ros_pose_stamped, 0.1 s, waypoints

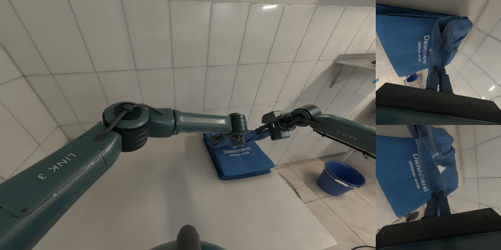R 609 -333 1008, 58 23 -78, 77 16 62, 7. L 577 -207 1009, 62 -29 -73, 78 15 60, 6. Base. Head 0 36. Camera 117 0 1403, 81 0 -59, 0 -100 0
right_pose: {position: {x: 0.6091, y: -0.3330, z: 1.0076}, orientation: {x: 0.581, y: 0.744, z: 0.286, w: 0.165}}
right_gripper: {position: 0.0068}
left_pose: {position: {x: 0.5775, y: -0.2067, z: 1.0087}, orientation: {x: 0.640, y: 0.674, z: 0.115, w: 0.350}}
left_gripper: {position: 0.0055}
base: {forward: 0.0000, left: 0.0000, turn_left: 0.000}
head: {pan: 0.001, tilt: 0.629}

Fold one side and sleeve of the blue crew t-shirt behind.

right_pose: {position: {x: 0.6127, y: -0.3272, z: 1.0468}, orientation: {x: 0.587, y: 0.750, z: 0.266, w: 0.151}}
right_gripper: {position: 0.0075}
left_pose: {position: {x: 0.5809, y: -0.2006, z: 1.0475}, orientation: {x: 0.640, y: 0.677, z: 0.108, w: 0.346}}
left_gripper: {position: 0.0046}
head: {pan: 0.003, tilt: 0.629}
